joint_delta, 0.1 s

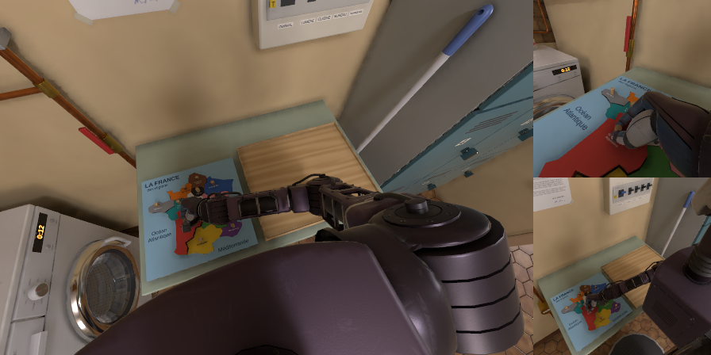R joints 31 15 -82 98 5 -46 87, 358 166 921, -16 55 -82, 96 26 -1, 2, tips 13 28 105, 13 47 106, 5 38 53, -9 36 47, -18 35 43. Torso joints 844. Camera 110 -23 1545, 43 -15 -89, -34 -94 0

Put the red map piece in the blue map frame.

R500501500498506504500498t502513496i502488496m500500500r500500500l500500500
